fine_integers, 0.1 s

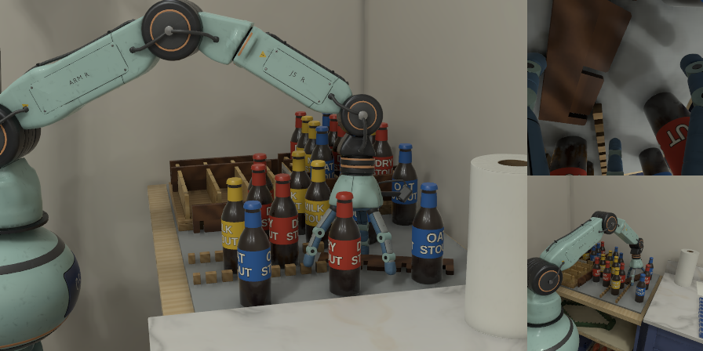R 594 -207 39, -8 -15 -98, -50 -85 17, 142, tips 0 -84 146, 70 41 147, -71 41 147. Base. Camera 225 -1387 511, 17 95 -25, 98 -18 -3
59442,-20704,3877,28694,-7726,-573,14210,0,-8400,14577,7048,4096,14698,-7067,4079,14702,0,0,0

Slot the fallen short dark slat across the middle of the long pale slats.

59404,-20930,4478,28649,-7705,-584,14210,0,-7849,14790,7088,4128,14716,-7104,4108,14721,-7,-5,-1
